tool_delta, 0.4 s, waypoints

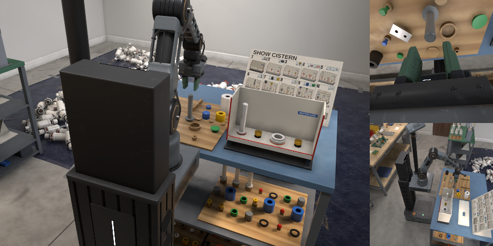R 43 520 1270, 0 100 -1, 93 0 -36, 37. Base. Camera 701, 2 48 88, 100 -3 0

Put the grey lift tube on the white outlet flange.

R502499562501501499500 B500500500
